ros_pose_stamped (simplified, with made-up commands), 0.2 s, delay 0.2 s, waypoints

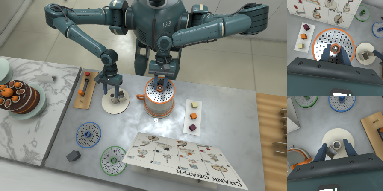R 464 -178 917, 48 -7 -87, -13 -99 1, 52. L 430 79 1007, 56 2 -83, 1 -100 -1, 29. Base. Camera 742 106 1648, -37 -14 -92, -19 98 -7
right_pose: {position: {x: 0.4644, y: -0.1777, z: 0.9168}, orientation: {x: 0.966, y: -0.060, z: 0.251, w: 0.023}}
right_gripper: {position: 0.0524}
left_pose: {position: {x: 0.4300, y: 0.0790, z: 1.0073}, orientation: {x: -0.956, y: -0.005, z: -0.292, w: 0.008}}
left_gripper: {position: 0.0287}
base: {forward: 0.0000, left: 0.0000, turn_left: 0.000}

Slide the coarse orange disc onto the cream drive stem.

right_pose: {position: {x: 0.4647, y: -0.1772, z: 0.9169}, orientation: {x: 0.967, y: -0.056, z: 0.246, w: 0.021}}
left_pose: {position: {x: 0.4300, y: 0.0790, z: 0.9873}, orientation: {x: -0.957, y: -0.003, z: -0.288, w: -0.003}}
left_gripper: {position: 0.0000}
base: {forward: -0.0005, left: 0.0003, turn_left: 0.000}
